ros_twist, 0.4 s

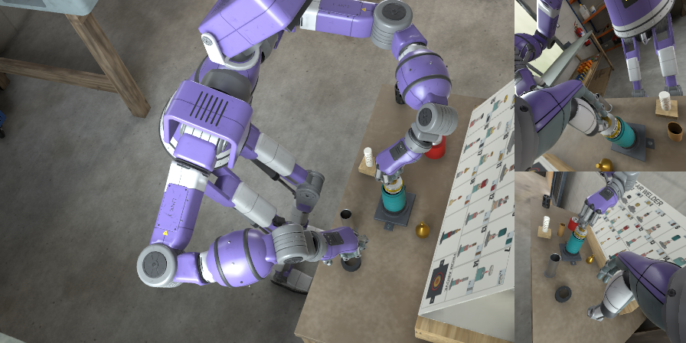R 381 -293 183, 1 0 -100, 71 71 0, 58, tips 15 10 124, 24 84 126, 6 83 125, -10 40 66. L 434 -52 169, -2 -2 -100, 80 60 -3, 5, tips 16 -37 124, 23 -58 126, 6 -55 124, -10 -41 66. Base. Camera 709 -817 1527, -38 42 -82, 91 35 -23

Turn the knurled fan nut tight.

right_twist: {linear: {x: 0.000, y: 0.000, z: 0.000}, angular: {x: 0.00, y: 0.00, z: 0.00}}
right_gripper: {position: 0.058}
right_thumb: {thumb_x: 0.000, thumb_y: 0.000, thumb_z: 0.000}
right_index: {index_x: 0.000, index_y: 0.000, index_z: 0.000}
right_middle: {middle_x: 0.000, middle_y: 0.000, middle_z: 0.000}
right_ring: {ring_x: 0.000, ring_y: 0.000, ring_z: 0.000}
left_twist: {linear: {x: 0.001, y: -0.002, z: 0.031}, angular: {x: -0.02, y: 0.00, z: -0.75}}
left_gripper: {position: 0.010}
left_thumb: {thumb_x: -0.002, thumb_y: 0.000, thumb_z: -0.002}
left_index: {index_x: 0.000, index_y: 0.000, index_z: 0.000}
left_middle: {middle_x: 0.001, middle_y: -0.005, middle_z: 0.001}
left_ring: {ring_x: 0.000, ring_y: 0.000, ring_z: 0.000}
cmd_vel: {linear: {x: 0.000, y: 0.000}, angular: {z: 0.000}}
